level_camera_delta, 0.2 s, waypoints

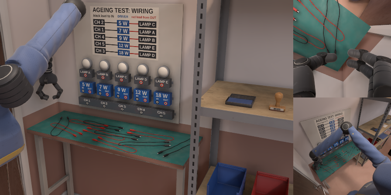R -615 645 1897, 0 100 7, -100 0 -4, 25, tips 0 -24 158, 15 23 160, -15 23 160. Base. Camera 817, 0 32 95, 100 0 0

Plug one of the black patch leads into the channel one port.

R513543541503497500501t500500500i500500500m500500500 B500500500
